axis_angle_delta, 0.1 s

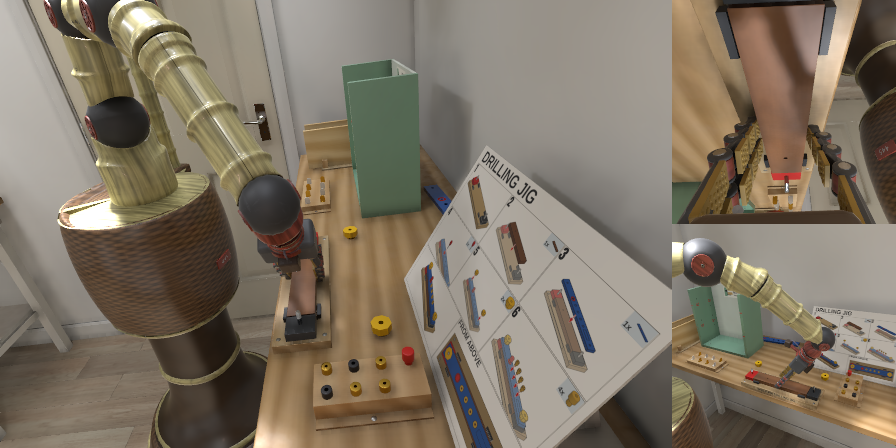R 492 -146 49, -17 56 -81, -96 -29 0, 50. Base. Camera 777 -727 488, -29 83 -47, 96 26 -12

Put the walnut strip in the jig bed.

position: 0.0 0.0 -0.2; rotation: 0.76 -0.65 -0.02 0.2; gripper: 6.9
base: 0.0 0.0 0.0
